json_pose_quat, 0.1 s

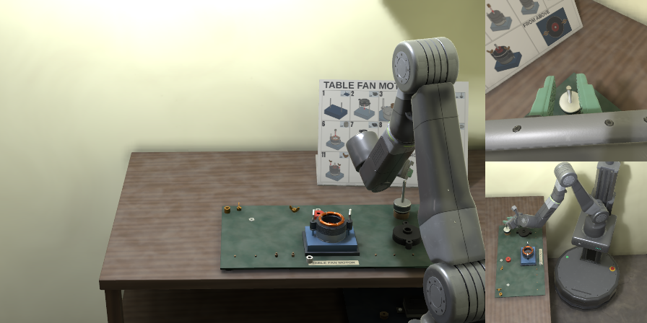R 268 -532 1005, -29 -77 -56, -94 35 -1, 26. Camera 20 1298 1965, 31 -83 -46, -94 -35 0
{"arm": {"position": [0.268, -0.532, 1.005], "rotation": [0.382, 0.502, -0.728, 0.268], "gripper": 0.026}}

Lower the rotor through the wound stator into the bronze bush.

{"arm": {"position": [0.265, -0.536, 0.996], "rotation": [0.383, 0.506, -0.724, 0.269]}}
